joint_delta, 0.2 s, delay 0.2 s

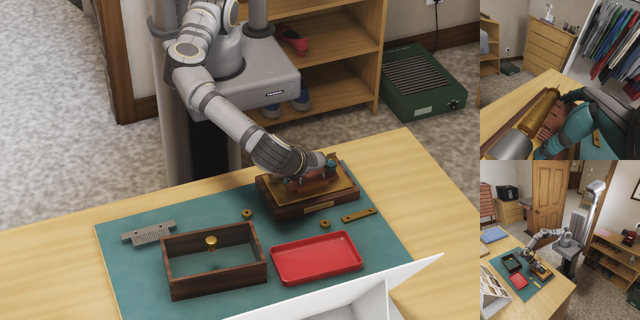R joints 39 86 78 62 -35 86 -66, 498 65 66, -39 6 -92, 0 100 6, 81, tips 13 -11 103, 20 90 104, 6 90 106. Torso joints 557. Base. Camera 1693 -472 1221, -73 23 -65, 33 94 -3

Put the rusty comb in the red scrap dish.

R499500500500500500500495t500505501i500494501m499492500
